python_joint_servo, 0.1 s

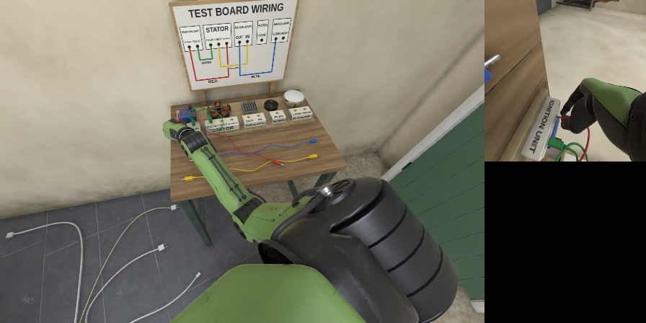R joints 23 2 82 -32 -72, 709 -215 61, 70 -59 -40, 66 75 3, 0, tips 8 35 124, 17 55 126, 7 45 62, -11 43 56. Torso joints 637. Base. Camera 107 -45 613, 46 -37 -81, -63 -78 0
arm.servo_j([0.393, 0.032, 1.430, -0.561, -1.254])
arm.gripper.move(0.000)
arm.move_thumb(0.008, 0.035, 0.124)
arm.move_index(0.017, 0.055, 0.126)
arm.move_middle(0.007, 0.045, 0.062)
arm.move_ring(-0.011, 0.043, 0.056)
torso.move(0.637)
base.move(0.000, 0.000, 0.000)

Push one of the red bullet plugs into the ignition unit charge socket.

arm.servo_j([0.396, 0.036, 1.430, -0.564, -1.254])
arm.move_thumb(0.012, 0.043, 0.122)
arm.move_index(0.018, 0.046, 0.122)
